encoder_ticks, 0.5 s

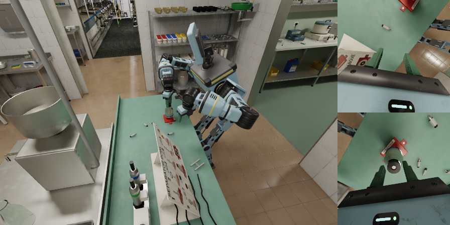R joints 137 0 -97 84 112 -85 120, 447 77 151, -1 1 -100, 63 78 0, 48. L joints 151 72 -105 115 -65 90 -30, 421 326 197, 6 -24 -97, -96 -26 1, 58. Torso joints 408. Base. Camera 727 1057 875, -21 -75 -62, -96 29 -2
3609,2051,939,3004,3319,1081,3417,48,3765,2872,859,3362,1307,3072,1703,58,408,0,0,2048

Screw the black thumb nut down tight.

3642,2088,962,3022,3347,1048,3407,48,3764,2870,858,3363,1306,3071,1704,58,408,0,0,2048
